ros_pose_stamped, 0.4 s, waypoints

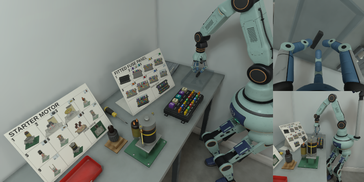R 152 -345 88, 0 0 -100, 70 -71 0, 27, tips 0 -26 146, 17 10 146, -17 9 146. Base. Camera 687 688 774, -5 -80 -60, -99 14 -10
pose: {position: {x: 0.1521, y: -0.3450, z: 0.0883}, orientation: {x: -0.925, y: -0.380, z: 0.001, w: 0.002}}
gripper: {position: 0.0269}
thumb: {thumb_x: 0.0000, thumb_y: -0.0259, thumb_z: 0.1463}
index: {index_x: 0.0167, index_y: 0.0098, index_z: 0.1463}
middle: {middle_x: -0.0166, middle_y: 0.0094, middle_z: 0.1462}
base: {forward: 0.0000, left: 0.0000, turn_left: 0.000}

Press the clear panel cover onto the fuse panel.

pose: {position: {x: 0.1520, y: -0.3466, z: 0.0741}, orientation: {x: -0.925, y: -0.380, z: 0.001, w: 0.002}}
gripper: {position: 0.0271}
index: {index_x: 0.0174, index_y: 0.0099, index_z: 0.1471}
middle: {middle_x: -0.0169, middle_y: 0.0095, middle_z: 0.1463}
base: {forward: 0.0001, left: 0.0000, turn_left: 0.000}
